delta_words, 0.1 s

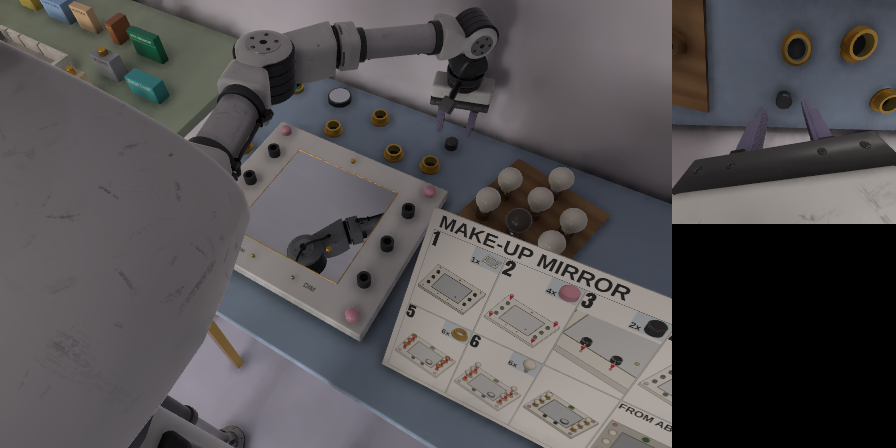R 207 723 710, 0 100 1, -96 0 29, 48. Base. Camera 787, -5 83 55, 100 6 0

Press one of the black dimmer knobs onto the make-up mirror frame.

R right 2 down 6 away 5 tipaway 0
